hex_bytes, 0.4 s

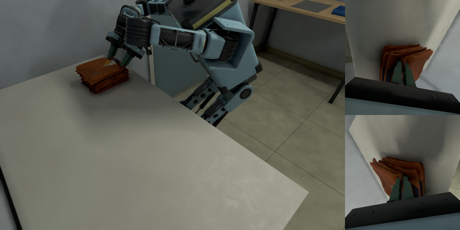R -342 558 1083, -38 70 -60, 51 70 49, 7. L -255 555 993, -61 70 -37, -52 -70 -49, 6. Base. Camera 1443, 0 67 74, 100 0 0

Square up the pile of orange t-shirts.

7FA8717EE800800800F237FF7887F5800800800F1B800800800
